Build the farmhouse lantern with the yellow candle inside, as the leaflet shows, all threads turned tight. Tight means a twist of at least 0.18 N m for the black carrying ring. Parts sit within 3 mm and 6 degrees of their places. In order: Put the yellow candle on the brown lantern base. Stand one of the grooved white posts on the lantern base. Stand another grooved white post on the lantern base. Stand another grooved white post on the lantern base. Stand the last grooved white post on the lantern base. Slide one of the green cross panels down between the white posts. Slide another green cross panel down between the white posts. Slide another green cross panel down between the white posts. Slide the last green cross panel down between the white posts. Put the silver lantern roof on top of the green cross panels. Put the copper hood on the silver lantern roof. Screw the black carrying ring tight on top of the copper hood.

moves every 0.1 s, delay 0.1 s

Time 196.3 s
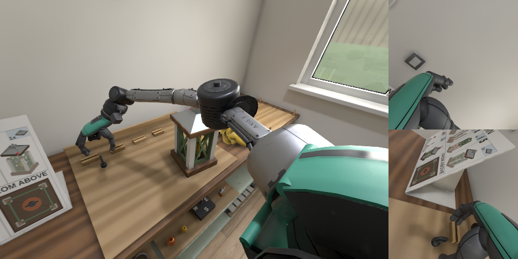C534 R420601357499600499406498466064t515507624i523586625m506586625r490540566l478539560e516537333 L375498252555498584583509446096t515512623i521394624m504394625r487393622l472396602e402577171 E456530

R501507501
hold
hold
Rt500503500i500498500m500498500
Rt500508500i500492500m500493500
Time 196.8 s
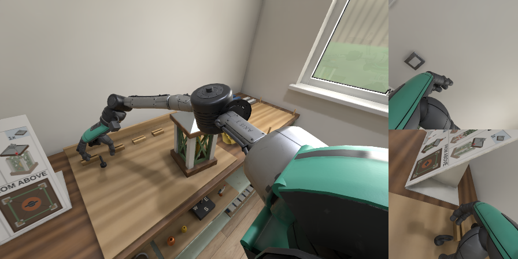C534 R419606357499600500406499466064t515507624i523586625m506586625r490540566l478539560e514539333 L375498252555498584583509445096t515512623i521394624m504394625r487393622l472396602e402576171 E456530

Rt500513500i500487500m500488500
Rt500502500i500499500m500499500
Rt500506500i500498500m500498500r500500499l501500499
Rt500501500i500497500m500497500r500499500l501500500
Rt500503500i500495500m500495500r500499500
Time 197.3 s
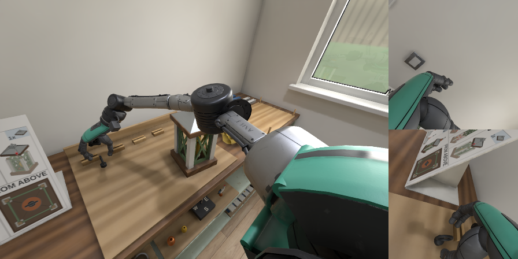C534 R419606357499600500406499466050t515515624i523580625m506580625r490540566l478539560e514539333 L375498252555498584583509445096t515512623i521394624m504394625r487393622l472396602e402576171 E456530

Rt500503500i500495500m500495500r500500501
Rt500504500i500499500m500499500r500501500
Rt500500501m500499500
Rt500501500i500499500m500498500
Ri500499500m500499500
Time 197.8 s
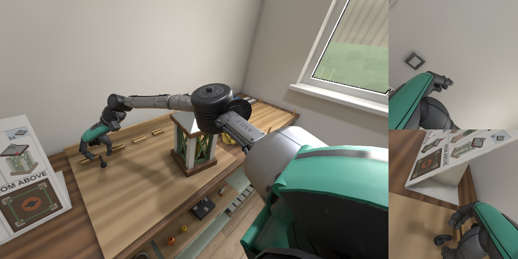C534 R419606357499600500406499466039t515519625i523574625m506574625r490540566l479539560e514539333 L375498252555498584583509445096t515512623i521394624m504394625r487393622l472396602e402576171 E456530

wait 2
R500509500
R500518500
R500524499500499500500
R499523499
R500518500
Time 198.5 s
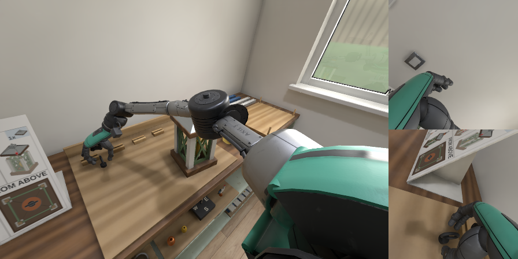C534 R419613357499600500406499466038t515520624i523573625m506573625r490540566l479539560e513542332 L375498252555498584583509445096t515512623i521394624m504394625r487393622l472396602e402576171 E456530

R501512500
R500505500
hold
hold
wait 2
Rt500503500i500498500m500497500
